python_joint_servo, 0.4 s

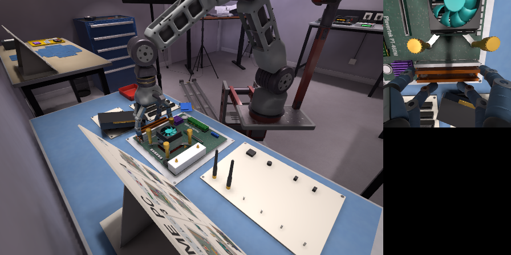R joints 63 29 93 1 57 -18, 585 -518 46, 2 0 -100, 70 -72 1, 120, tips 18 -68 145, 18 68 146, -18 28 149, -18 -28 149. Torso joints 260. Base. Camera 1159 -365 439, -81 -1 -59, -1 100 -1
arm.servo_j([1.103, 0.512, 1.626, 0.022, 0.997, -0.317])
arm.gripper.move(0.120)
arm.move_thumb(0.018, -0.068, 0.145)
arm.move_index(0.018, 0.068, 0.146)
arm.move_middle(-0.018, 0.028, 0.149)
arm.move_ring(-0.018, -0.028, 0.149)
torso.move(0.260)
base.move(0.000, 0.000, 0.000)

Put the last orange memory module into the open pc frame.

arm.servo_j([1.101, 0.513, 1.626, 0.017, 0.996, -0.312])
arm.gripper.move(0.124)
arm.move_thumb(0.018, -0.071, 0.145)
arm.move_index(0.018, 0.070, 0.146)
arm.move_middle(-0.018, 0.030, 0.149)
arm.move_ring(-0.018, -0.030, 0.149)
